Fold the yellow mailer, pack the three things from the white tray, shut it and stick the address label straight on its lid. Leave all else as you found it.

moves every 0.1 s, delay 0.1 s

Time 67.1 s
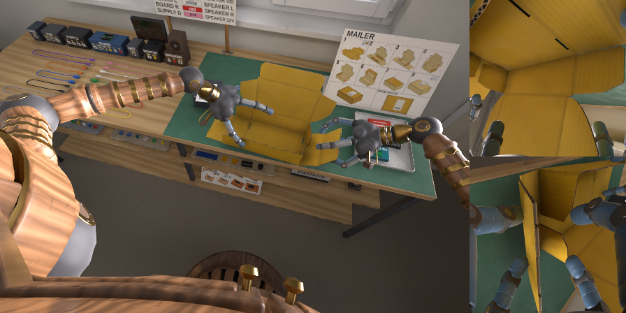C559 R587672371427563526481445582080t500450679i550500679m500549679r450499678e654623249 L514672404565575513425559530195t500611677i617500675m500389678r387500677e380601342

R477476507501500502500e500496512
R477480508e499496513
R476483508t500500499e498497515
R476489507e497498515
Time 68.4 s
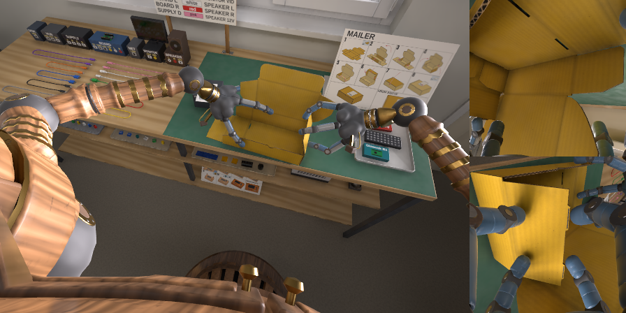C559 R570659376426562526482444581079t500451679i550500679m500549679r451501679e654620259 L514671404565575513425559530195t500611677i617500675m500389678r387500677e380601342

R540508486e505501480
R539511486e503502482
R540509486500499501500r499500500e503502482
R542504485500499502500e504500483
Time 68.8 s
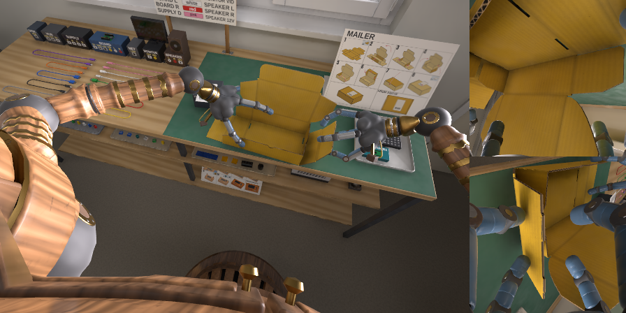C559 R588663370425561526483444581079t500451679i550500679m500549679r451501679e655621250 L514672404565575513425559530195t500611677i617500675m500389678r387500677e380601342

R543502485500500502500e504498484
R540503486500500501500e503498487
R529513490e499503493
R516524494500500501500e495508498
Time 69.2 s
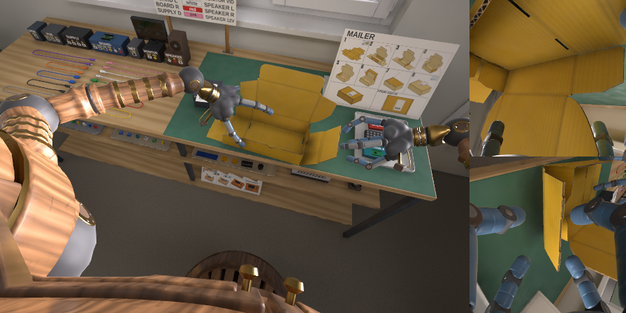C559 R606665364424559527484443581079t500451679i550500679m500549679r451501679e657621242 L514671404565575513425559530195t500611677i617500675m500389678r387500677e380601342

R506531498
R501530499
R498519499
R499505500500500499500
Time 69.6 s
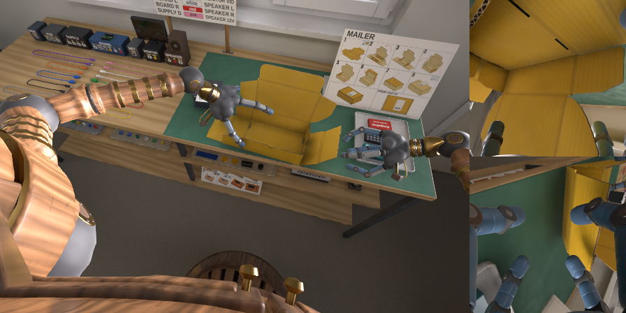C559 R608678363423558527485443581079t500451679i550500679m500549679r451501679e654626241 L514672404565575513425559530195t500611677i617500675m500389678r387500677e380601342

hold
hold
R496495500
R491492501
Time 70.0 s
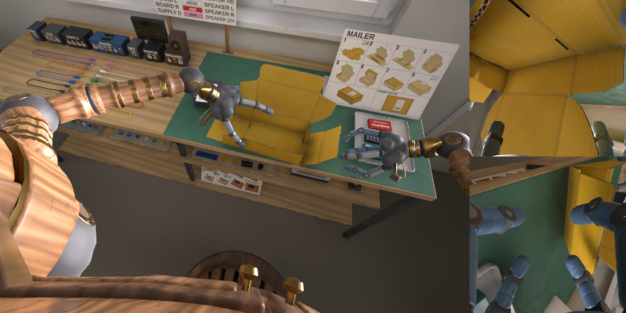C559 R608678363423559527484443581079t500451679i550500679m500549679r451501679e653626241 L514672404565575513425559530195t500611677i617500675m500389678r387500677e380601342

R481492505e500500504
R473494508501500502500e498502508
R473494509
R477494508501501502500
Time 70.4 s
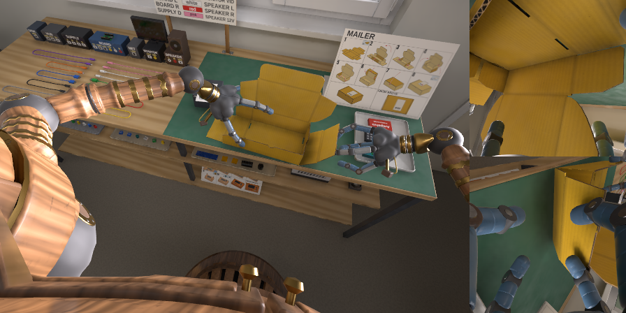C559 R601675366423558527485442580079t500451679i550500679m500549679r451501679e653626243 L514671404565575513425559530195t500611677i617500675m500389678r387500677e380601342

R473491509
R468488510
R465489511e497499517
R464493512500500500500e497498518
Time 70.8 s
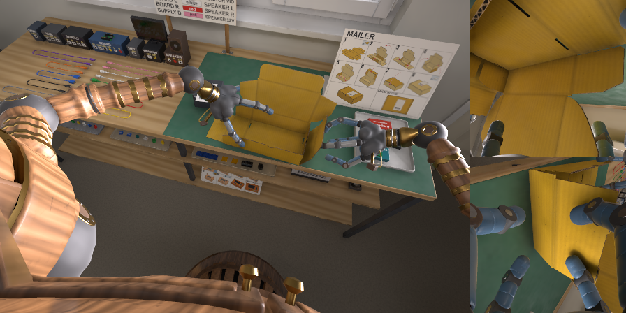C559 R587670371422556528486442580079t500451679i549500679m500549679r451501679e651628246 L514671404565575513425559530195t500611677i617500675m500389678r387500677e380601342

R466498511500500499500e497498519
R470502510499500496500e498497520
R477505507497500492500e501490521
R483506505496500489500e505482523
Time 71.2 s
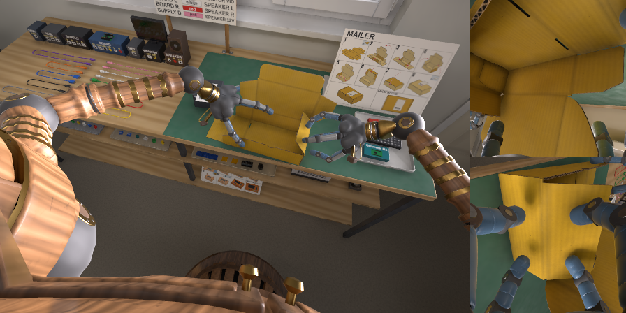C559 R573670375425560527484444581078t500451679i549500679m499549678r451501679e651626254 L514671404565575513425559530195t500611677i617500675m500389678r387500677e380601342

R488508503495500485500m501502501e508475527
R490509502494500483500m501502501e508471531
R493509502494500482500m501502501e505469534
R494509501494499482500e501470536
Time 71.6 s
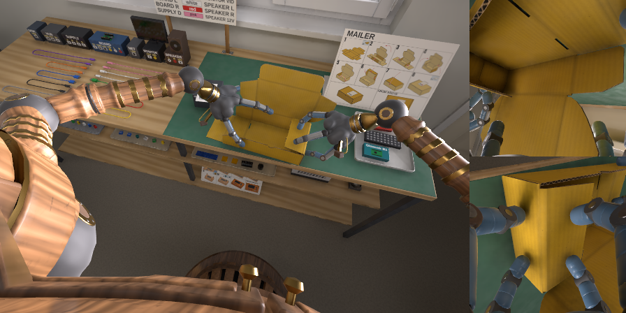C559 R569674377440577521473455585079t500451679i550500679m500550679r450500679e654616265 L514671404565575513425559530195t500611677i617500675m500389678r387500677e380601342

R495510501494500483500e497473536
R496509501495500485500t500502500i497499500m500497500e495477533
R498506501497500489500t500508500i500499500m499499500
R500504500498500493500t500511500
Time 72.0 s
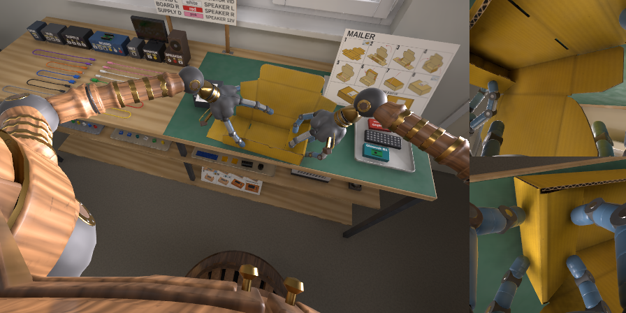C559 R568678377457589515464468588080t500451679i550501679m501550679r450500679e654605279 L514671404565575513425559530195t500611677i617500675m500389678r387500677e380601342

R500503499498500496500t500512500
R501503499499500496500t500503498i491500498m499490497r508500498
R501503500499500496500i490500497m500489497
R500503500499500496500t500502498i486500497m500486497r511500498
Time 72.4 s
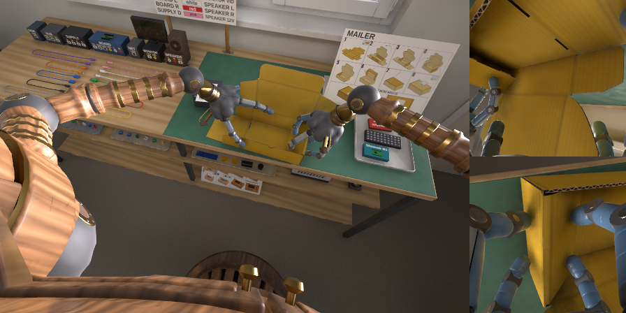C559 R568679377465593512462474589070t500460679i549500679m500549679r451500679e652602284 L514671404565575513425559530195t500611677i617500675m500389678r387500677e380601342

R501503499499500496500t500504499i492500499m499492499
R502503499499500497500
R502503499499500497500
R501503499498500496500
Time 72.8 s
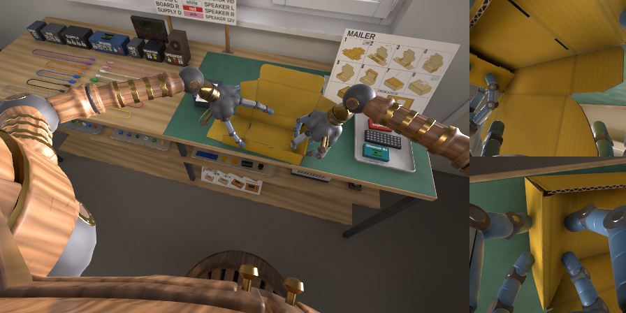C559 R569681377470595511460478589057t500462677i539501677m501539677r461500677e652600286 L514671404565575513425559530195t500611677i617500675m500389678r387500677e380601342

R501502499
R502502499499500498500i498499499m500497499
Rt500501500i497499499m500496499r502500500
Rt500502499i496499498m499495498r503500499
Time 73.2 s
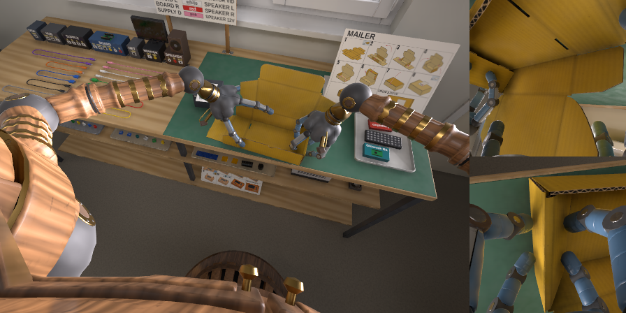C559 R569682377474596509459481589056t500463677i538501677m501538677r462500677e651599288 L514671404565575513425559530195t500611677i617500675m500389678r387500677e380601342

Rt500503499i495499498m499494498r504500498
R500500499t500503499i494499498m499493498r504500498 L500500499500500500500
Rt500503499i493499497m499493497r504500498
R501499499t500506499i491499497m499490497r507500498 L501499499
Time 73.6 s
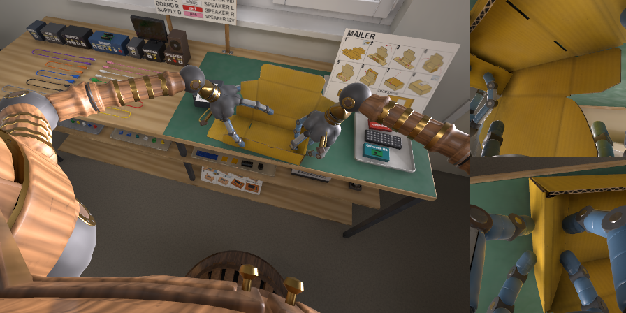C559 R569682376474596509459481589049t500466676i535501676m501535676r466500675e651598288 L514671403563577514424557530195t500613677i615500676m500389678r387500677e380600342

Ri490499497m499491497r508500498 Li498500501
Rt500506498i490499497m499490497r509500497
Rt500508497i490499497m499490497r511501497
Rt500509497i491499497m499491497r512502496 L502502498499500497500
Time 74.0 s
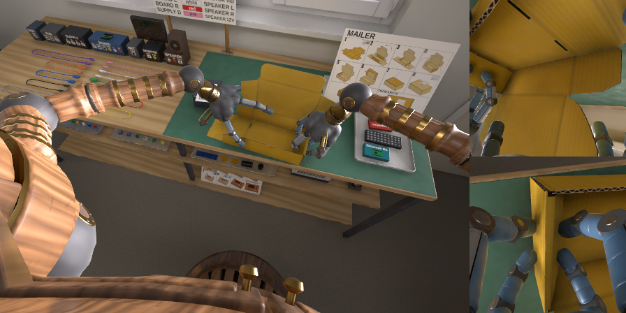C559 R569682376474596509459481589039t500469676i529501674m501528674r469499675e651598288 L514671403564576513425558530195t500614677i615500676m500389678r387500677e380601341

R500500500t500509497i492499497m499492497r512502496 L504505497499501494500
R499500500501500501500t500509497i491499497m499491497r514503495 L504506496499501493500
Rt500510496i491499496m499490496r514503494
R498500501t500510496i490498496m499490496r515503493
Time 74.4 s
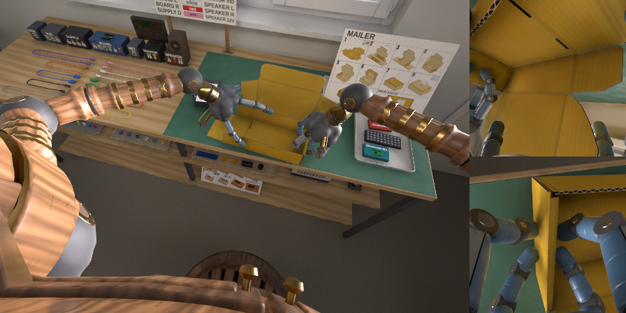C559 R570682376474596509460480589030t500474675i524501673m501524674r473498674e651599288 L514671404566574514426560531195t500615676i615500676m500389678r388500677e379602341

Rt500511495i489498495m499489495r515504492
L504507497
Rt500505498i495499498m499495498r507502497 L504502497t500502499i501500499m500497499r497500499
Rt500499500i501500500m500501500r499500500 L504494497t500511493i511500494m500486493r487500493
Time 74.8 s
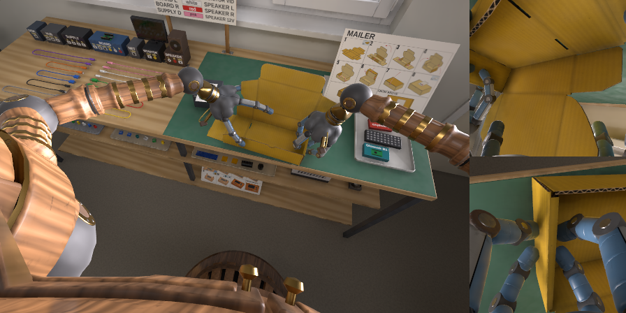C559 R570682377474596509460481589029t500474675i523501674m501523674r474497674e651599288 L514671404565575514426559531195t500615676i615500676m500389678r388500677e379602341

R498498501 L502489498t500520486i521500488m500476487r478500487
L499489500t500519485i522500487m500477486r478500486
L497491501t500512489i515500490m500485489r481500487e499498500
L497494502r492500494
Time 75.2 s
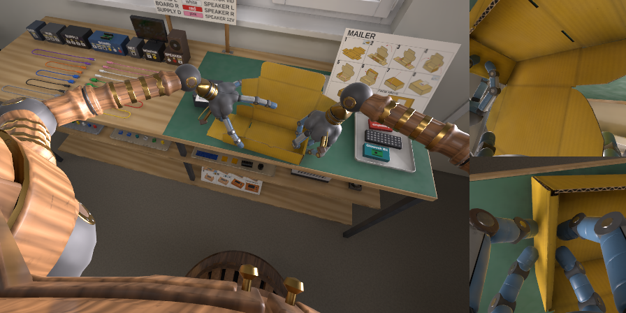C559 R569681376474596509459480589033t500472676i526502674m502525674r473496674e651598287 L514667403568572512428563530195t500635662i634500665m500366665r366500665e378602339

Rt500502499i498499499 L496496503
R500500499m498498499r501501500 L496496503
Rt500503499 L497496503r501500500
Ri497498499 L497496503m500498499
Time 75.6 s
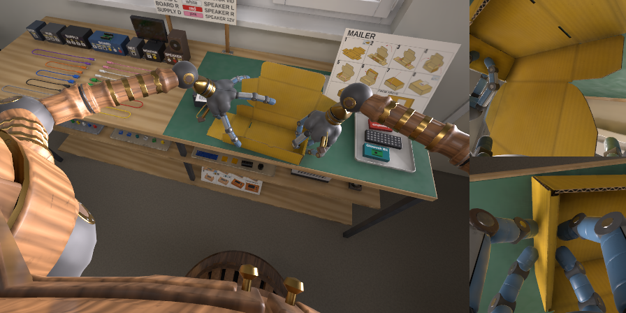C559 R569681376473596509460480589033t500472676i526502674m502525674r473496674e651599287 L513665405569571512429564530195t500637659i638500662m500364662r361500661e378601339

L490490504
Rt500503498i497498498m498497499 L479482506
Rt500503498i497498498 L472477506499501501500r498500499e487486495
Rm498497499 L471476505498502502500e488482497
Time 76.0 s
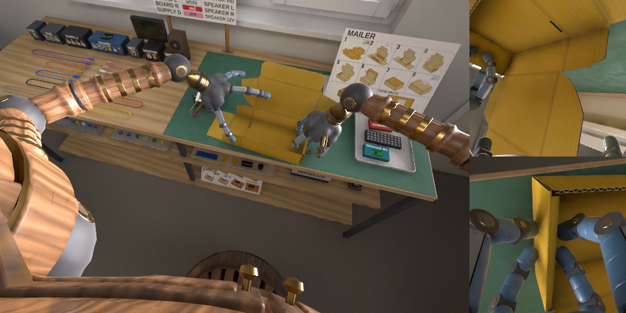C559 R569682376473596509460480589032t500473676i525502674m501524674r473497675e651599287 L506660407569572512429564530195t500637659i638500662m500362661r364500663e375599337

L473478499495503507500e494472506
Rt500503498i497497498m498497498r501501499 L476483488491506514500e503460518
L480486480488509520500
Rr501502499 L484490477486510522500
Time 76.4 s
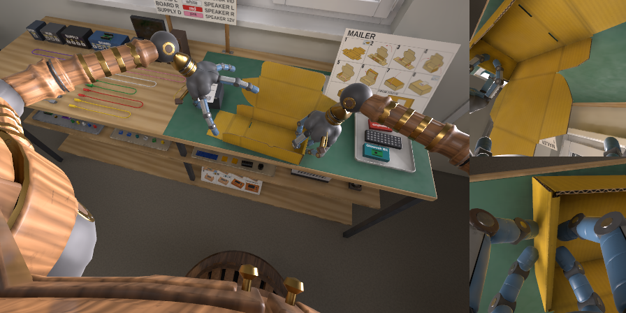C559 R570682376474596509460480589031t500473675i524501673m501524674r474497674e651599287 L494652405558581500422555529195t500637659i639500662m500362661r362500661e371586339

Rt500504499 L490493482490508516500
Ri497498499r501502500 L496496491495504508500
hold
hold
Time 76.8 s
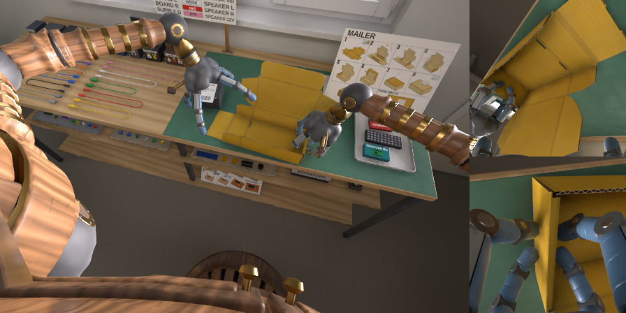C559 R569682376473596509460480589031t500473675i524501673m501524674r473497674e651599287 L489650398541590486415543530195t500637659i639500662m500362661r362500661e376573347

hold
hold
R501499499
R502499498r502501500 L501499499
Ri497497499
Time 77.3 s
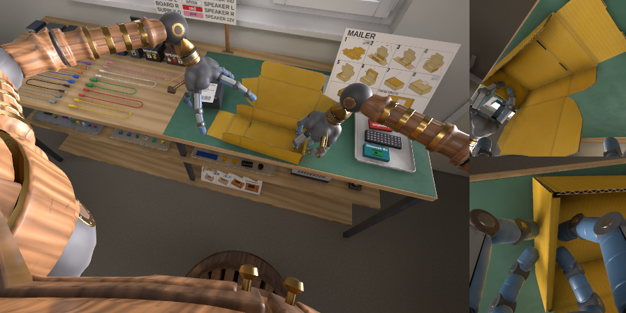C559 R569682376474596509460480589031t500474675i524501673m500524674r473497674e651599287 L489650398541590486415543530195t500637659i639500662m500362661r362500661e377573347

hold
hold
Ri497497498 Lt500498502i499500501m500501501r501500501
Lt500474518i490499507m500517512r517499512
Rm499496499 Lt500436531i449497526m499551526r551498526
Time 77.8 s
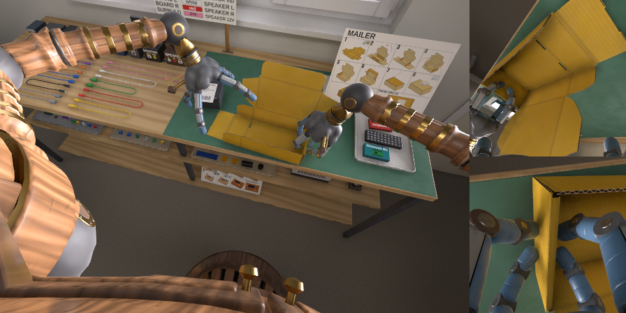C559 R570682376474596509460480589031t500474675i524501674m501524674r474497675e651599287 L489650398541590486415543530195t500637659i638500662m500362662r362500662e377573347

Lt500399526i417496529m499582528r582497528
R500499499500500500500 Lt500380498i408495520m499588518r588497518
Rr501501499 Lt500396473i436497506m500562506
Lt500436472i468498499m500531499r531499499
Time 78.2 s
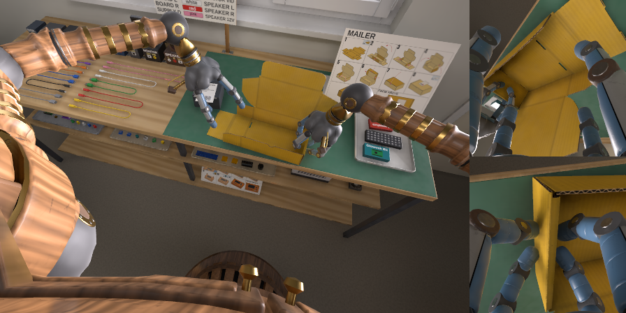C559 R570681376474596509460480589030t500474676i524501674m501524674r474497675e651598287 L489650398541590486415543530087t500538690i570496691m499431691r431497691e377573347

Rt500503498 Lt500470481i488500499m500513498r514500498
Ri497497498m499497498 Li492500499m500508499r508500499
L506500498t500494495r505500499
Rr502501499 L524502496m500503500e518500514
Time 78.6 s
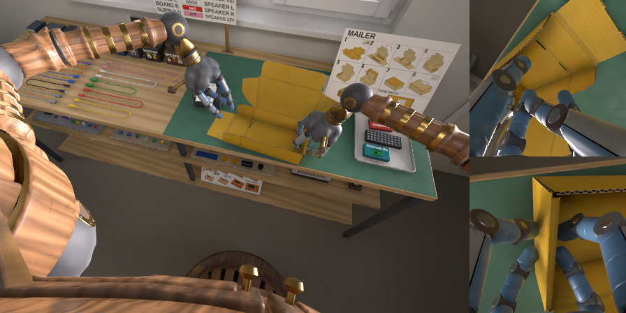C559 R570681376474596509460480589030t500473675i524501673m501523674r474497674e651598287 L489650398541590486415543530000t500473662i537495691m499464690r465497690e377573347

L543504494500501500500e530501522
Rm499497498 L551505494501501501500t500497497m500505499e537503525
R501500499 L551506493501501501500e539504524
Rt500503499 L549507493e538506521
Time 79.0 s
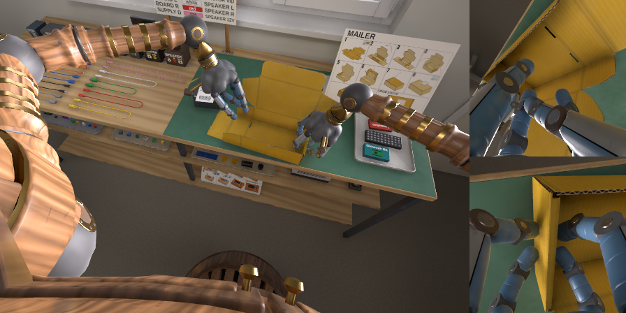C559 R570682376474596509460480589030t500473675i524501673m501523674r474497674e651599287 L505652397540590485415543531000t500473661i532495690m499463691r468497689e387573355

L547511493500501499500e538511518
L542520491500501497500t500497497e533518513
L537529490499500496500t500498497m500504499e527526507
Ri496497499 L532535489499499495500t500498498e522533502
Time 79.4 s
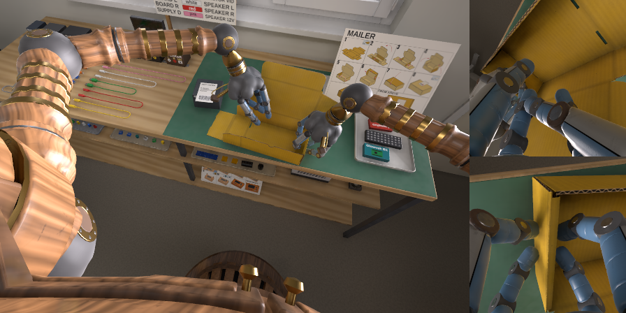C559 R570682376474596509460480589031t500473675i524501673m501523674r474497674e651598287 L526658394541590484416544532000t500473661i532495690m499463691r468497689e403577363

L529538489499499493500t500500499m500502499e517536498
L527538488498500493500t500495495m500502499e517537496
L526534489498500493500t500495496m500502499e518536495
Rt500504498 L527529488499500493500t500494494e518531495
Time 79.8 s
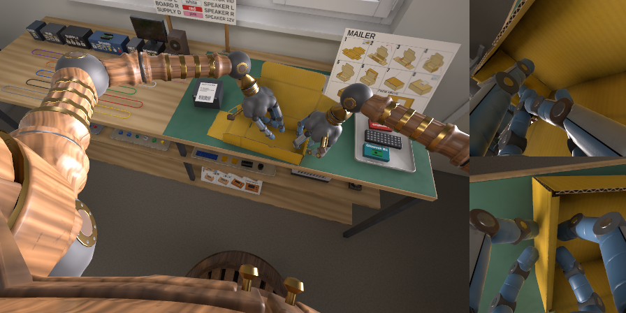C559 R570682376474596509460480589031t500473676i524501674m501523674r474497674e651598287 L540674389548586481420552530000t500474661i532495690m499465690r468497689e412591363

R499499500t500500498i500497498m499500499r498501499 L527523488499499494500t500498498m500501500
R499496501502501504500t500491500i510497500m499511501r489502501 L525513489t500500499
R498493502503502508500t500480502i522496503m498523504r477504504 L521505491t500498497
R498492500503502509500t500476503i528497505m498529505r472505505 L515499494t500497498m500502500
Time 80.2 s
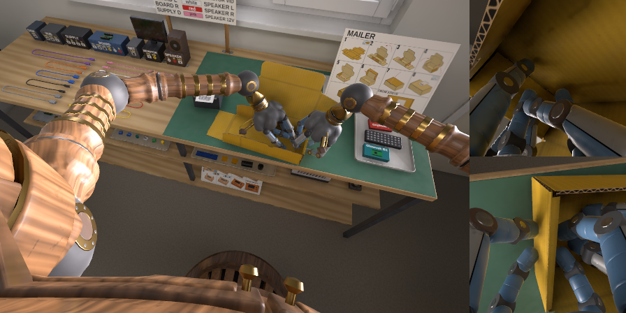C559 R569681376472595510461479589035t500471675i526500673m501525673r471497674e651599286 L552685384554581479424558529000t500472660i532495690m499463690r468497689e419602361

R498492499503501509500t500479502i520500504m499521504r475504503 L508498496t500498498m500502499
R498492500504500509500t500488501i509502502m501509502 L505498497t500499499m500503499
R498491500504500509500t500496501i501502501m501500501r498500501 L504499497t500500499
R499491499503500508500t500511498i487502497m501486497r517499497 L504500497t500497497m500501500
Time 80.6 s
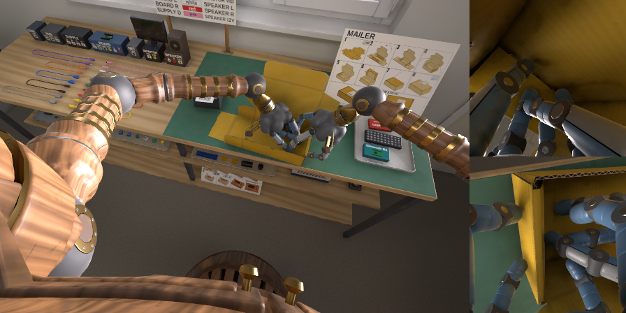C559 R568678377459590515466469589087t500445678i551498678m499552678r442501678e653605278 L557685383555581479424558529000t500472660i532495690m499466689r468497689e423603362

R499491499503500508500t500522495i475501492m500474492r532499492e502509488 L504499497e506499502
R498492499503500509500t500516497i483501495m500483495r524500494e501511488 L505499497e507498503
R495491500504500509500t500505499i498500500m500498499r511502497e499513489 L507499496t500497497m500499500
R491493502503499508500t500498501i511500505m500511504r500504501 L511500494t500498497m499497501
